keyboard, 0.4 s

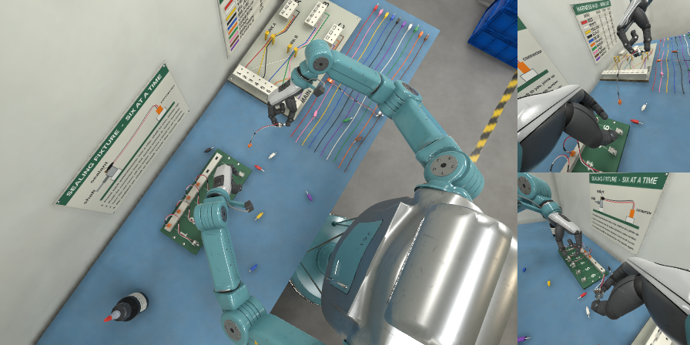R 69 934 345, 10 82 -56, -99 14 3, 8, tips 15 30 124, 15 62 126, 6 45 62. L -67 980 178, 34 94 9, 27 0 -96, 14, tips 15 -27 124, 15 -67 125, 6 -44 74. Base. Camera 1139, 0 98 20, 100 0 0

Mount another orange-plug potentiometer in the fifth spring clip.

R> a3 r25 s69 k15 q5 j3 x8 L> f3
